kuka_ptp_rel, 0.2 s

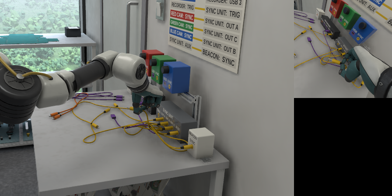R joints 2 56 101 63 -52 4, 487 -443 102, 11 16 -98, 99 9 13, 0, tips 18 36 106, 19 51 108, 6 45 63, -10 43 56, -22 41 51. Torso joints 359. Base. Camera -299 -1112 494, 73 61 -31, 65 -76 3

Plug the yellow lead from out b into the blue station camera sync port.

PTP_REL {A1 -1.51, A2 -3.79, A3 4.50, A4 -16.24, A5 -0.47, A6 15.59}
